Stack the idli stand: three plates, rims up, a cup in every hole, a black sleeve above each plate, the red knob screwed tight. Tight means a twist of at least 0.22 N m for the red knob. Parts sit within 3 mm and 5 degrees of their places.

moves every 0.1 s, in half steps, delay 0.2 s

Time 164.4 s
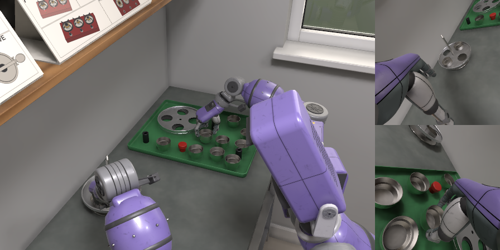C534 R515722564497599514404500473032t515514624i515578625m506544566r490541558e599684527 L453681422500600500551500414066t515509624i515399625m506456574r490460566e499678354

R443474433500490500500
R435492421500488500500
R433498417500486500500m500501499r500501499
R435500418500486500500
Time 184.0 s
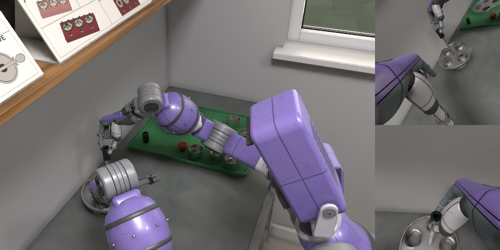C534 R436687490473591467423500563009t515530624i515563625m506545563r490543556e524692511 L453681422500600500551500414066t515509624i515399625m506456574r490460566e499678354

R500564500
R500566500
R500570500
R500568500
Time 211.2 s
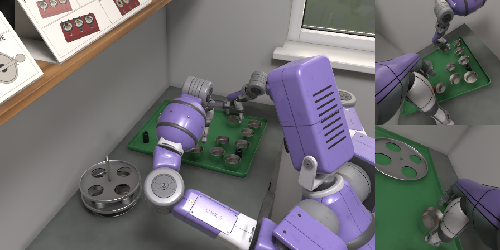C534 R545726594500600500446500584039t515510624i515584626m506544574r490540566e628683544 L513681509500600500480500402066t515508624i515398625m506456574r490460566e484666423

Rt500499500i500499500
Rt500503499i500496499m500500499r500500499
Rt500508499i501491499m500500497r500500497
Rt500510499i501490499
Rt501512499i502488499m500500497r500500497
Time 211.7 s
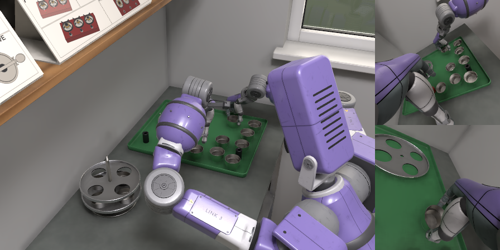C534 R545728594500600500446500584032t515514624i515578625m506544574r490540565e628684544 L513681509500600500480500402066t515508624i515398625m506456574r490460566e484666423

Rt501513498i501488498m500500497r500500497
Rm500500497
R500498500m500500497r500500497
R500480500
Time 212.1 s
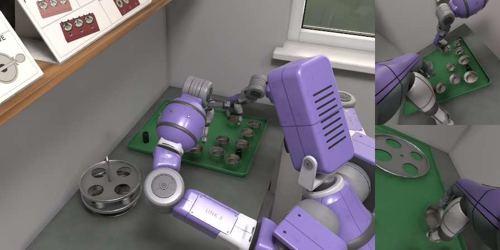C534 R545728594500600500446500584031t515515624i515578625m506544570r490540561e628684544 L513681509500600500480500402066t515508624i515398625m506456574r490460566e484666423

R500458500t501512499m500500497r500501497
R501432496e498474499 L500500500
R503418492m500500497r500501498e498466499
R511410483500494500500e509468495
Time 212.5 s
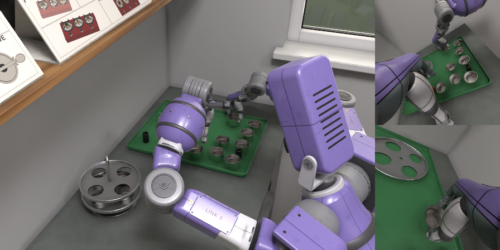C534 R545722594500600500446500584031t515515624i515578625m506544566r490541558e628681544 L513681509500600500480500402066t515508624i515398625m506456574r490460566e484666423

R520422475500490500500m500501498r500501499e521474493
R520438475500490500500e523482493
R515462481500492500500
R507480491r499501499
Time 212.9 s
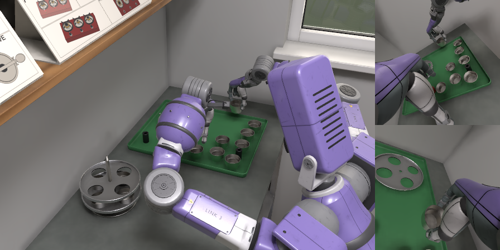C534 R548704590499600501442499582031t515515624i515578625m506544564r490542557e631675543 L513681509500600500480500402066t515508624i515398625m506456574r490460566e484666423

hold
R498498499498500499500
R500500500
R500500500
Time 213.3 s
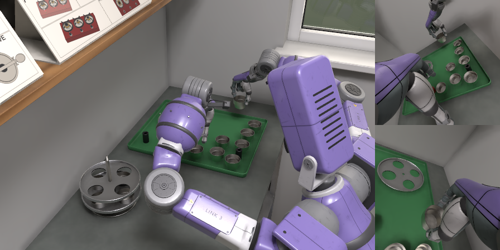C534 R549701588499600500440499580031t515515624i515578625m506545563r489543556e631674542 L513681509500600500480500402066t515508624i515398625m506456574r490460566e484666423

hold
B500500506
B500501517
B500503530
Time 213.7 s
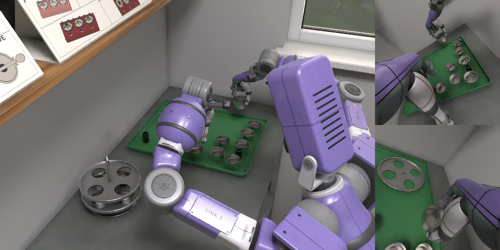C534 R549701588500600500440500580031t515515624i515578625m506545563r489543556e631674542 L513681509500600500481500402066t515508624i515398625m506456574r490460566e484666423

B500504541
B500505552
B500505561
B500506568
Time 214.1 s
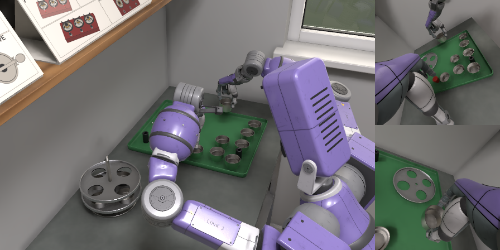C534 R528701579500600500431500572031t515515624i515578625m506545563r489543556e615674544 L501681497500600500492500400066t515508624i515398625m506456574r490460566e483666408

B500506573
B500507578
B500507578
B500507576
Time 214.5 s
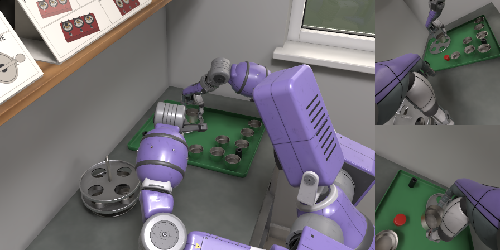C534 R493701557500600500417500556031t515515624i515578625m506545563r489543556e585674541 L485681471500600500514500401066t515508624i515398625m506456574r490460566e486666380

B500507575
B500506570
B500505564
B500505556
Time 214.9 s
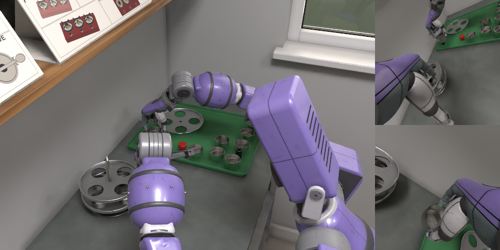C534 R462701527500600500407500536031t515515624i515578625m506545563r489543556e556674532 L473681441500600501535501406066t515508624i515398625m506456574r490460566e494666353

B501504547
B501503537
B500502524
B500501512
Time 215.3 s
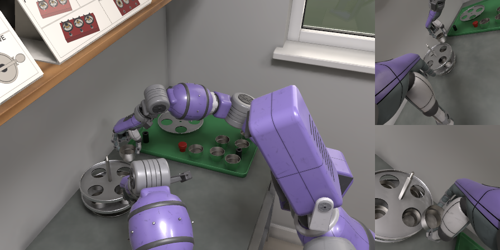C534 R446701504500600500402500522031t515515624i515578625m506545563r489543556e538674523 L470681421500600501548501413066t515508624i515398625m506456574r490460566e503666337

hold
hold
hold
hold
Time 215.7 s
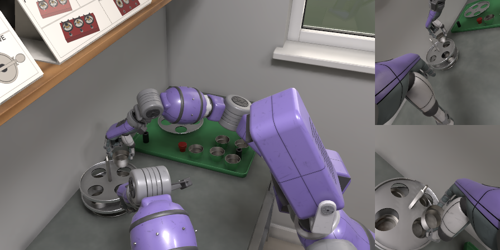C534 R444701501500600500402500520031t515515624i515578625m506545563r489543556e536674522 L469681418500600500550500414066t515508624i515398625m506456574r490460566e505666335

R506514492
R510528487t500512499m500500499
R507534491
R502536497
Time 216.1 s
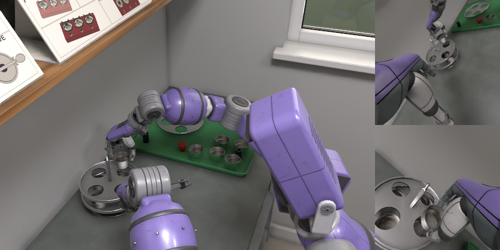C534 R445703500500600500402500520031t515515624i515577625m506545563r489543556e537676522 L469681418500600500550500414066t515508624i515398625m506456574r490460566e505666335

R500532500
R502530501
R498518503
R495510503
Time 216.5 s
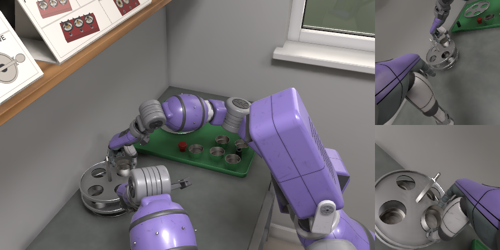C534 R446710499500600500402500520031t515515625i515577625m506545562r489543556e538678523 L469681418500600500550500414066t515508624i515398625m506456574r490460566e505666335

R492502504
R492500507
R492500507
R492502504
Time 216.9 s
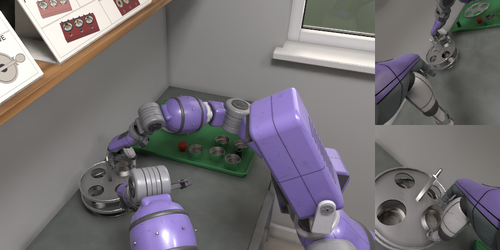C534 R444712500500600500402500520031t515515625i515577625m506545562r489543556e537679523 L469681418500600500550500414066t515508624i515398625m506456574r490460566e505666335

hold
R499500502t500510499i501491499
R502500501t500503500i500497500
R503502500t500499500i500501500
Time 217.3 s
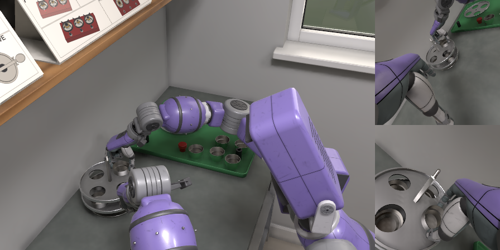C534 R443712501500600500402500520031t514515625i515578625m506545562r489543556e536679523 L469681418500600500550500414066t515508624i515398625m506456574r490460566e505666335

Rt500499500i500501500
Rt500498500i500502500
Rt500498500i500502500
Rt500496500i500504500
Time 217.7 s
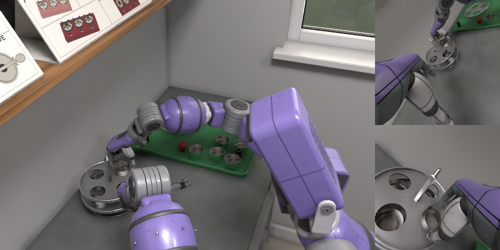C534 R444712501500600500402500520034t514513625i515580625m506545562r489543556e537679523 L469681418500600500550500414066t515508624i515398625m506456574r490460566e505666335

Rt500497500i500503500m500499503r500499502
Rt500499500m500499507r501498506
R500498500m500499509r501497507
R500480500r501498506
